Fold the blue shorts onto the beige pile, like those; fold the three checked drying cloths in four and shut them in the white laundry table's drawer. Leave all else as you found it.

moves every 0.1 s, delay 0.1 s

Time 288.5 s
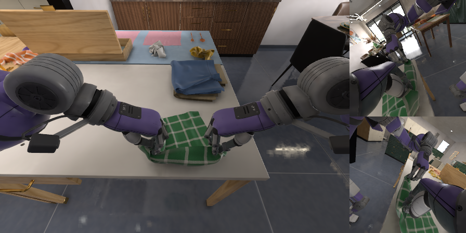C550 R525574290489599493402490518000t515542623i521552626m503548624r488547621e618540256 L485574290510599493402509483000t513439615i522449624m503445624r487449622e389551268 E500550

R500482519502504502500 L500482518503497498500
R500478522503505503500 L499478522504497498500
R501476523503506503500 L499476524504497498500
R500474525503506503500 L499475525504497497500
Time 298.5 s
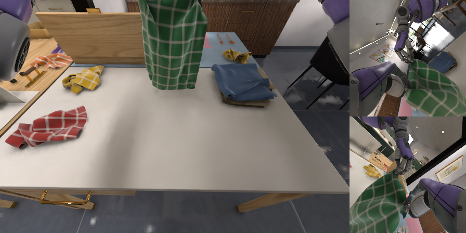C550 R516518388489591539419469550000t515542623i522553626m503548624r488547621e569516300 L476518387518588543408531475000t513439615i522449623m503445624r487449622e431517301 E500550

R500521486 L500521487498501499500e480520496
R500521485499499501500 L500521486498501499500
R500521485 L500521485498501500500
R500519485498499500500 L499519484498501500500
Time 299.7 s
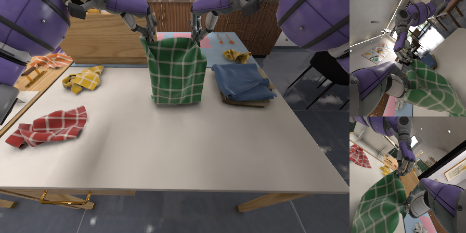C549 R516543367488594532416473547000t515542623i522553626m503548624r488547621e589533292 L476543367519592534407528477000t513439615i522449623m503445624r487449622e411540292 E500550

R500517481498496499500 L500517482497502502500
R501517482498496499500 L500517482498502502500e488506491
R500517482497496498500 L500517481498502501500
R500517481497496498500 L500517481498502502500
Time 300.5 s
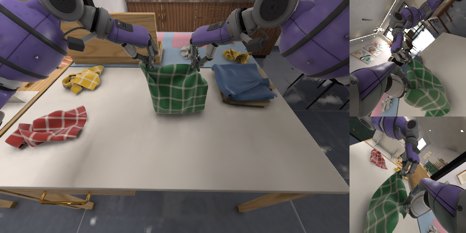C550 R516556352489596527410479539000t515542623i522553626m503548624r488547621e596539286 L476556352516595528404522480000t513439615i522449623m503445624r487449622e403546285 E500550

R500517481498496498500 L501517481498502502500
R500517481498496498500e508502492 L500517482497502502500
R500517482498496498500 L500518482497502502500
R500518482498497499500 L500518481498502502500
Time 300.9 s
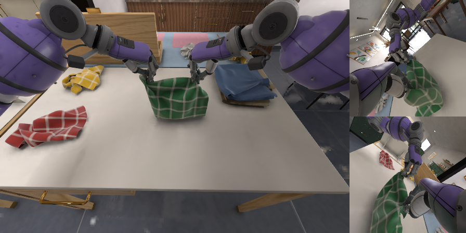C550 R516563344490597524408482535000t515542623i522553626m503548624r488547621e599541282 L476563344514596525403518482000t513439615i522449623m503445624r487449622e400549281 E500550

R500519481498497498500 L500518481498502501500
R500518482498497498500 L500517482498502501500
R500518482499496498500 L500517482498502502500
R500518482499496499500 L501518482
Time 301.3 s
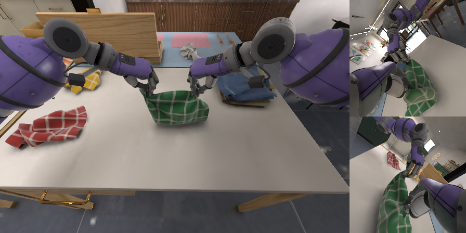C549 R516571337491597521406485531000t515542623i522553626m503548624r488547621e602544279 L476571337512597522403516484000t513439615i522449623m503445624r487449622e397552277 E500550

R500517482499497499500 L500517482499501502500
R500517482499497498500 L500518482498502502500
R500518482499497498500 L500518482498502502500
R499518482499496498500 L500518482498502502500
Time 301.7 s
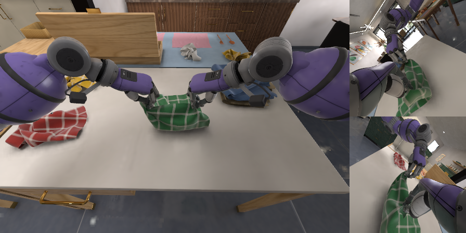C549 R516579328492598519404488526000t515542623i522553626m503548624r488547621e605547275 L476579328510598519402512486000t513439615i522449623m503445624r487449622e393555272 E500550

R500518481498496498500 L500518481
R500517481498496498500 L500517481499501502500
R500517482499497498500 L501517481498502502500
R500517482499497498500 L501517482498502502500e495500493
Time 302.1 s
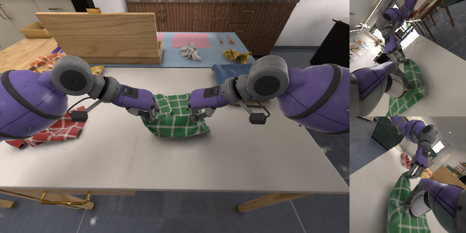C549 R516586320494598517403490521000t515542623i522553626m503548624r488547621e606549272 L476586320507598518401510488000t513439615i522449623m503445624r487449622e391557268 E500550

R500518480499496498500t505533482 L500518481498502502500
R500516480499496498500 L500516481499502502500
R499516480499496498500 L500516480499502502500
R499516481498495498500 L500516480498502502500
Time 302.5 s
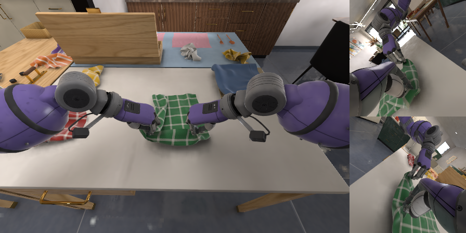C550 R516592313496599516402493517000t515543623i522553626m503548624r488547621e607551270 L476592313505599515401507490000t513439615i522449623m503445624r487449622e389557265 E500550

R500516480498495498500e502501496 L500516480498502502500
R500515479498495498500 L500515479498503503500
R500514480498495497500 L500514480498503503500
R500513481498495497500 L501512481498503502500
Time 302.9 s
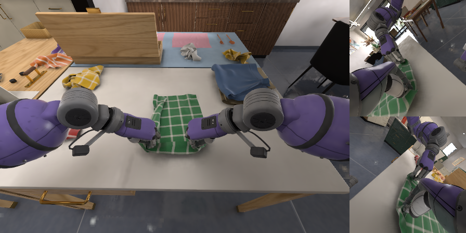C550 R516599305498599513401496510000t515543623i522553626m503548624r488547621e608552268 L476599305502599513400503493000t513439615i522449623m503445624r487449622e388558262 E500550

R500510484498496498500 L500510484498502502500
R500507488499497499500 L500508488
R500506491499498499500 L500506491499501501500
hold
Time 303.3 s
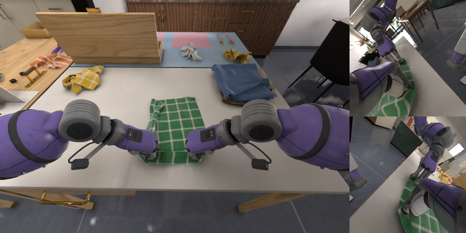C549 R516603298500599511400500505000t515543623i522553626m503548624r488547621e609553266 L476603298500599511400500496000t513439615i522449623m503445624r487449622e387559260 E500550

hold
R499500500 L500500500
hold
hold
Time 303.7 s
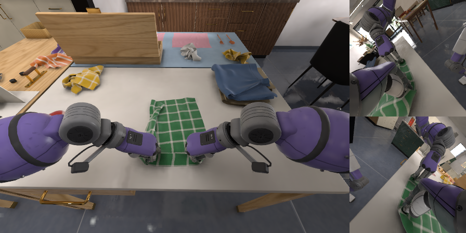C550 R516604297501599510400500504000t515543623i522553626m503548624r488547621e609554266 L476604297500599510400500496000t513439615i522449623m503445624r487449622e387560259 E500550

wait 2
Rt505532482i497474487m502490495 L500501500i498515493
R501501499t503524488i498481491m502495497r500503501 Lt504497499i498510496m501507497r500499500
Rt501509497i499492497m500501499r500506500 L499501499t503513506i499500500m501501499r500495500
R501502499t499493501i499507500m498508500r500509500 L499501499t502526509i500492502m500496501r500492500
